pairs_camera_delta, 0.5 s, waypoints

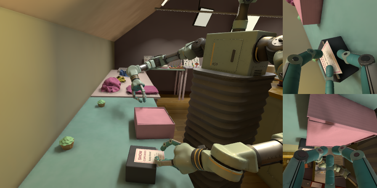R 10 38 966, 32 85 -42, 94 -35 0, 11, tips 0 -14 147, 12 6 147, -12 7 147. L 83 238 567, -57 27 77, 61 77 19, 36, tips 0 26 147, 22 -13 146, -22 -13 146. Base. Camera 480, 4 -95 -30

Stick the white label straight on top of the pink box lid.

R: position x=+1 y=+0 z=+0 grip=+1 thumb thumb_x=+0 thumb_y=+0 thumb_z=-1 index index_x=+0 index_y=+0 index_z=-1 middle middle_x=+0 middle_y=+0 middle_z=+0 | L: position x=-8 y=+2 z=+7 rotation rx=-0.1 ry=-0.1 rz=+0.0 grip=+1 thumb thumb_x=+0 thumb_y=+0 thumb_z=+0 index index_x=+0 index_y=+0 index_z=+0 middle middle_x=-1 middle_y=+2 middle_z=+1 | base forward=+0 left=+0 turn_left=+0.0
